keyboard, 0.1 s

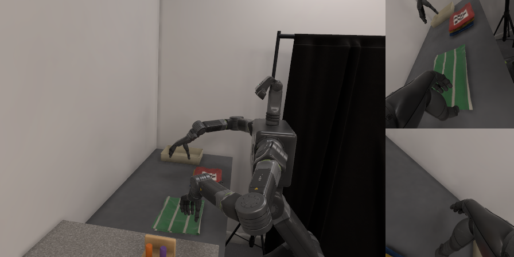R -48 609 1588, -3 100 0, -100 -3 9, 96, tips 15 -12 123, 21 106 124, 4 106 126, -13 107 122, -28 104 102. L 42 681 1062, 2 100 -8, 34 -8 -94, 47, tips 15 -16 125, 21 -78 126, 4 -78 125, -12 -78 122, -27 -80 109. Base. Camera 760, 1 26 97, 100 -6 0

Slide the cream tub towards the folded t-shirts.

R> a1 w18 L> e1
